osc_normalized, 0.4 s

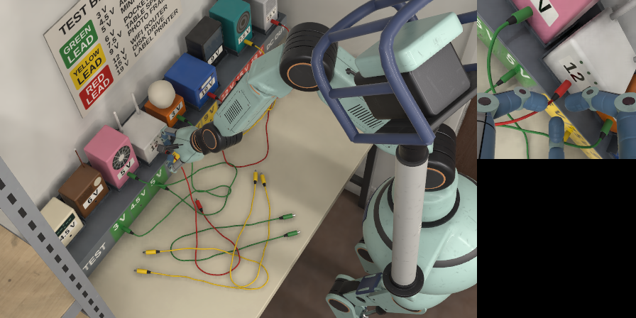R 579 189 128, 68 8 -73, 33 -92 21, 23, tips 0 -20 133, 17 9 132, -17 10 133. Base. Camera -164 806 1541, 34 -41 -84, -83 -55 -7

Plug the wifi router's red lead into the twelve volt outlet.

[-0.350, 0.074, 0.096, -0.027, 0.078, -0.189, 0.67, 0.000, 0.000, 0.000, 0.000, 0.000, 0.000, 0.000, 0.000, 0.000, 0.000, 0.000, 0.000]
